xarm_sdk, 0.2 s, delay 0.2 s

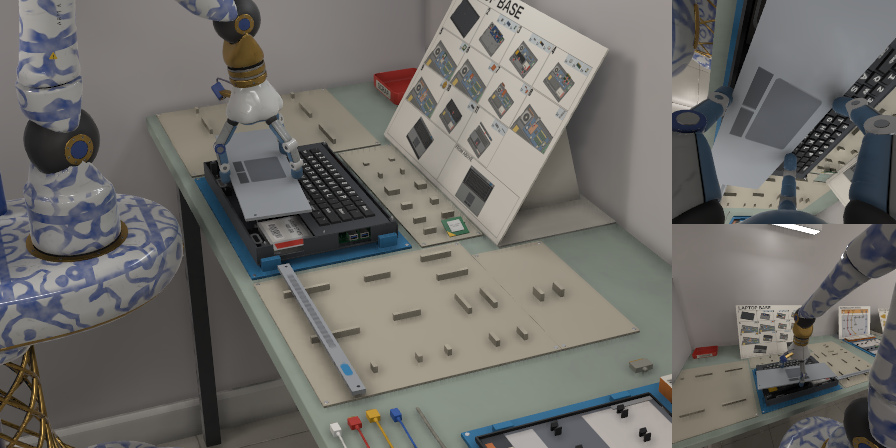R 378 1 72, 12 -2 -99, 99 -11 12, 115, tips 0 -68 148, 50 41 145, -51 40 145. Base. Camera -65 -1623 832, 29 84 -46, 94 -34 -3
arm.set_servo_cartesian([377.8, 0.7, 71.8, 173.1, 0.6, 83.5])
arm.set_gripper_position(689)
arm.move_thumb(0.0, -67.8, 147.7)
arm.move_index(50.1, 40.6, 145.2)
arm.move_middle(-50.5, 40.2, 145.3)
base.move(0.0, 0.0, 0.0)

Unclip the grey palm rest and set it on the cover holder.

arm.set_servo_cartesian([395.7, 52.2, 72.6, 172.7, 0.6, 66.6])
arm.set_gripper_position(599)
arm.move_thumb(0.0, -41.2, 148.4)
arm.move_index(48.5, 28.3, 146.2)
arm.move_middle(-49.2, 27.9, 146.4)
base.move(0.0, -0.2, 0.0)
